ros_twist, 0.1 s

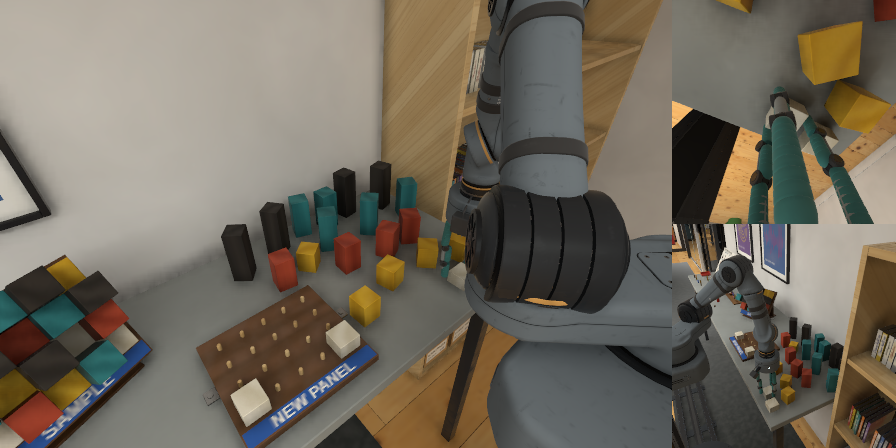R 365 -141 28, 0 0 -100, 95 -32 0, 51. Base. Camera 89 398 557, 65 -49 -57, -63 -77 -5

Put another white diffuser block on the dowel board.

twist: {linear: {x: 0.003, y: 0.004, z: 0.026}, angular: {x: 0.00, y: 0.00, z: 0.00}}
gripper: {position: 0.032}
cmd_vel: {linear: {x: 0.000, y: 0.000}, angular: {z: 0.00}}
